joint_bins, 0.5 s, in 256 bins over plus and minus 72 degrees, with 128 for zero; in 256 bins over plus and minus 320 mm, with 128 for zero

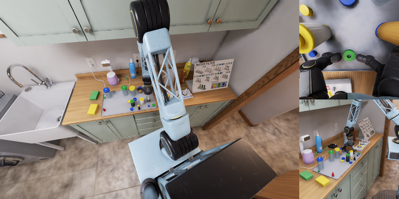R joints -1 36 -10 125 18 20 -5, 573 -65 913, 0 0 -100, 95 -32 0, 40, tips 0 -33 158, 30 123 158, 0 30 161, -30 124 157. Torso joints 591. Camera 6 173 1732, 53 -24 -81, -41 -91 0

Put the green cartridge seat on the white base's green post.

128 128 128 128 128 128 128 24 128 129 128 128 127 129 128 125 127 128 127 129 128
